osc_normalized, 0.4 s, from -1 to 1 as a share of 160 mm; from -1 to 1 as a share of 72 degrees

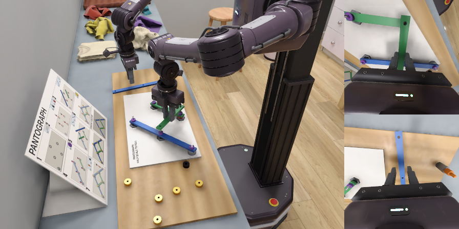R 550 -214 846, 0 0 -100, 17 -99 0, 31. L 428 116 865, 0 0 -100, -71 70 0, 18. Base. Camera 540 924 1541, -12 -77 -63, -98 18 -3

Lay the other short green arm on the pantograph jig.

[0.000, 0.000, 0.000, 0.000, 0.000, 0.000, 0.44, -0.003, 0.000, -0.030, 0.000, 0.000, 0.000, 1.00, 0.000, 0.000, 0.000]
